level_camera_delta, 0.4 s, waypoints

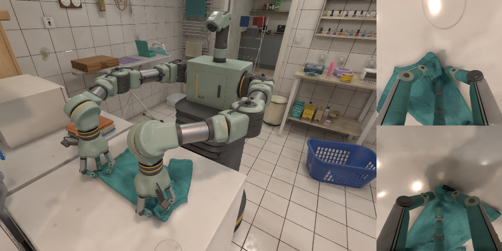R -299 492 506, 0 100 0, 55 0 84, 24, tips 0 -21 147, 17 10 146, -17 10 146. L -86 490 363, -1 100 -1, -54 -1 -84, 26, tips 0 22 146, 18 -10 146, -18 -10 146. Base. Camera 1368, 1 51 86, 100 -2 0

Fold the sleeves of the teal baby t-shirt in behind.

R499500498500500500521t500488500i512506500m488506500 L498500498500500500520t500512500i511494500m489493500 B500500500
